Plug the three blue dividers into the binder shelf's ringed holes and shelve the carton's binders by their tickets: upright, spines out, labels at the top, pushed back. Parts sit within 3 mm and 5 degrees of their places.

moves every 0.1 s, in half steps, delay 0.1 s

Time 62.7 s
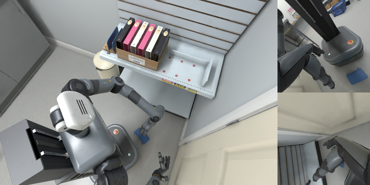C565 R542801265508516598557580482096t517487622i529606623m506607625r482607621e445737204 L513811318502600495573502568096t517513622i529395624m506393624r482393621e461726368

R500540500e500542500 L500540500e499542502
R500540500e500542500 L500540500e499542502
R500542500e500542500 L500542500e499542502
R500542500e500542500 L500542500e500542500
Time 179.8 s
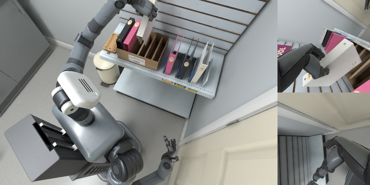C565 R551784291491516598559580492096t517487622i529606623m506607625r482607621e466721214 L509651435521583551410497543030t516476623i526429624m506429624r485431621e420674410

L528470463535500484500
L530476463534500486500
L531482464534500486500
L532486463534502486500
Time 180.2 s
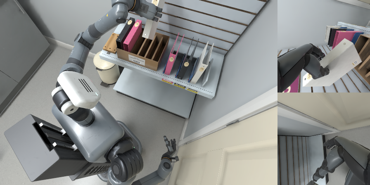C565 R551784291491517598559580492096t517487622i529606623m506607625r482607621e466721214 L515644428530565570409496542030t516476623i526429624m506429624r485430621e420675410

L534490463534502486500
L536496464534500486500
L538500465534500486500
L540502464534500486500
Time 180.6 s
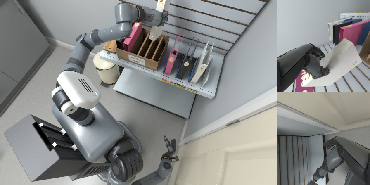C565 R551784291491517598559580492096t517487622i529606623m506607625r482607621e466721214 L523641420536542584409495541030t516476623i526429624m506429624r485430621e422677409

L541504463537500485500
L548506462537500485500
L556506459534500486500
L573506454531502487500
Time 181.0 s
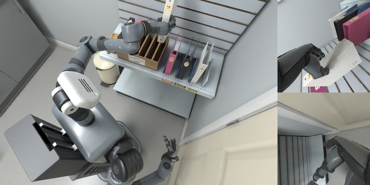C565 R551784291491517598559580492096t517487622i529606623m506607625r482607621e466721214 L532641413538515591408495539030t516476623i526429624m506429624r485430621e426680408

L588506450528502489500
L597506450519500494500
L600504452511500496500
L599504454506500496500
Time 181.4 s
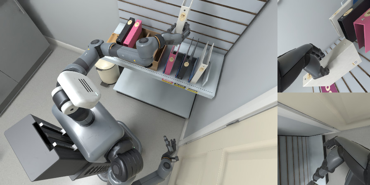C565 R551784291491517598559580492096t517487622i529606623m506607625r482607621e466721214 L550642402539495592408495539030t516475623i526429624m506429624r485430621e441682404

L598506456
L600506456503502499500
L600504456505502498500
L600504456
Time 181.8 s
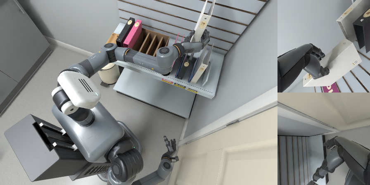C565 R551784291491517598559580492096t517487622i529606623m506607625r482607621e466721214 L572643393539492592408495538030t516475623i526429624m506429624r485430621e460680394

L599506458504500497500
L597508459504500497500
L587514461
L557524475
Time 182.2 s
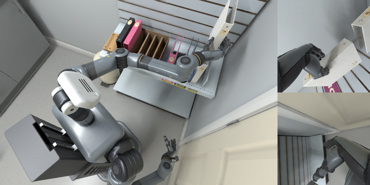C565 R551784291491517598559580492096t517487622i529606623m506607625r482607621e466721214 L593644383538488592408495538030t516475623i526429624m506429624r485430621e476674380

L527534491500502500500
L507528504e500504500
L499516506
hold
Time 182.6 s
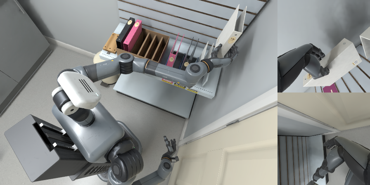C565 R551784291491516598559580492096t517487622i529606623m506607625r482607621e466721214 L602650379539488591408495539030t516475623i526429624m506429624r485430621e481674374

hold
hold
hold
L498500499503500499500
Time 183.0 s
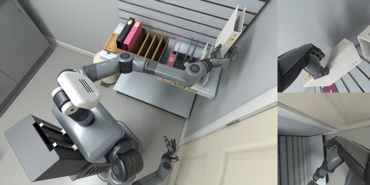C565 R551784291491516598559580492096t517487622i529606623m506607625r482607621e466721214 L602651379539488591408495539030t516475623i526429624m506429624r485430621e480674374

hold
L500498500
hold
L498500499500500500500
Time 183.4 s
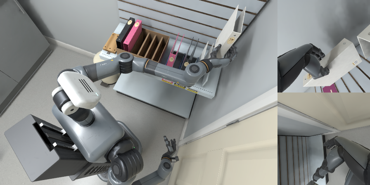C565 R551784291491516598559580492096t517487622i529606623m506607625r482607621e466721214 L602651379539487591408495539030t516475623i526429624m506429624r485430621e480674374

L494508490499502502500
L491522482496504503500
L488542476
L485562472
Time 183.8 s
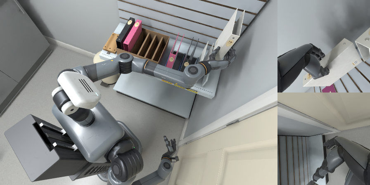C565 R551784291491516598559580492096t517487622i529606623m506607625r482607621e466721214 L601654377541489591409494540030t516475623i526429624m506429624r485430621e480675375

L485572468
L488576467
L488580471
L488584479
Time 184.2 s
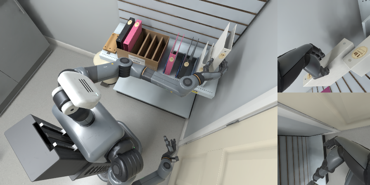C565 R551784291491516598559580492096t517487622i529606623m506607625r482607621e466721214 L598670370541489591409494541030t516475623i526429624m506429624r485430621e478684374

L493588487e487530494
L497592496501502498500
L500592500
L501592503
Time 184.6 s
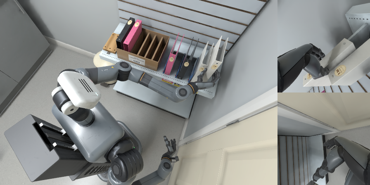C565 R551784291491517598559580492096t517487622i529606623m506607625r482607621e466721214 L597689368542489590409495541030t516475623i526429624m506429624r485430621e475691372

L499582502
L499568502
L499548502t503466487i498520494m500510496
L499534502
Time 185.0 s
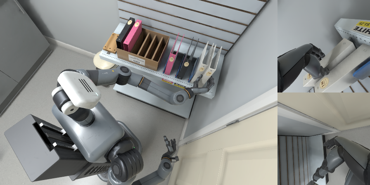C565 R551784291491517598559580492096t517487622i529606623m506607625r482607621e466721214 L597706369542489590409495541030t516475623i526429624m506429624r485430621e474697368

L500520500
L500512500
L498506499
hold
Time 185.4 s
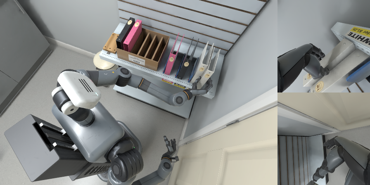C565 R551784291491516598559580492096t517487622i529606623m506607625r482607621e466721214 L597710368542489590409495542030t516476623i526429624m506429624r485430621e474698367

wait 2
Lt501482496i499510498m500505499r500503499
Lt501500500i500501500m500501500r500501500
Lt500501500i500499500m500499500r500499500
Lt500501500i500498500m500498500r500498500
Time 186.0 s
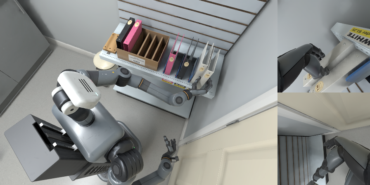C565 R551784291491516598559580492096t517487622i529606623m506607625r482607621e466721214 L597710368542489590409495542032t516477624i526429625m506429624r485430621e474698367

Lt500501500i500498500m500497500r500497500
Lt500502500i500497500m500497500r500497500
Lt500508499i501493500m500493500r499493500
Lt500507500m500495500
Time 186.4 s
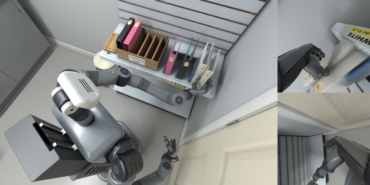C565 R551784291491516598559580492096t517487622i529606623m506607625r482607621e466721214 L597710368542489590409495542037t517479624i526426625m506426624r485427621e474698367

Lt500505500i500497500
Lt500501500
L496500494i500501500
L490500479
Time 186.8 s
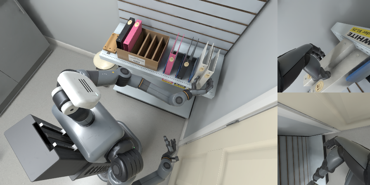C565 R551784291491516598559580492096t517487622i529606623m506607625r482607621e466721214 L597710368542489590409495542048t517486623i526421625m506421624r485422621e474698367

L485498468
L480498468
L472500484e488506514
L460500504
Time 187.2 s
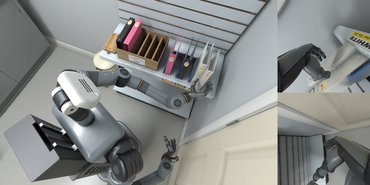C565 R551784291491516598559580492096t517487622i529606623m506607625r482607621e466721214 L594710363542489590409495542048t517485623i526421625m506421624r485422621e473700367

L462500521
L484500532
L503498535
L512500533
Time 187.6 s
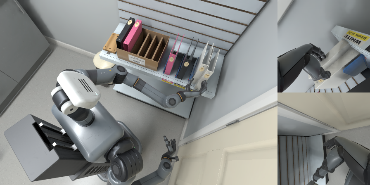C565 R551784291491517598559580492096t517487622i529606623m506607625r482607621e466721214 L587710366542489590409495542048t517485623i526421625m506421624r485421621e468701373

L512500529
L509500522
L504500513
L501500507
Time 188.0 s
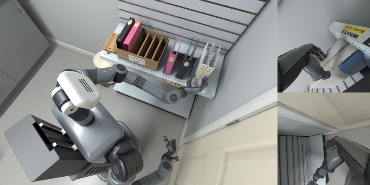C565 R551784291491516598559580492096t517487622i529606623m506607625r482607621e466721214 L590710372542489590409495542048t517485623i526421625m506421624r485421621e468700374

L501500503
hold
hold
hold
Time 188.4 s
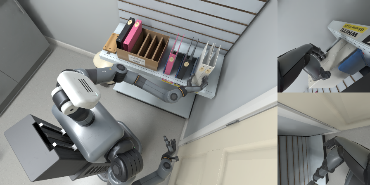C565 R551784291491516598559580492096t517487622i529606623m506607625r482607621e466721214 L590710373542489590409495541047t517485623i526421625m506421624r485421621e468700374

hold
hold
L501500498
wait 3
L491496482t500499500r500503500
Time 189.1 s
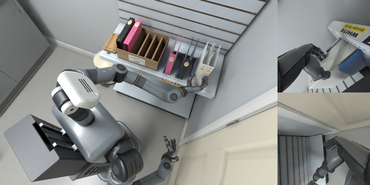C565 R551784291491516598559580492096t517487622i529606623m506607625r482607621e466721214 L590710373542489590409495542047t517485623i526421625m506421624r485421621e468700374

L480490463t501490500i500505500m500502500
L465470458495498502500t500498500i500502500r500502500
L454448466485498504500t500493500i500504500m500502500r500501500e481506520
L445426493477498506500t500502500i500501500m500502500e474500534
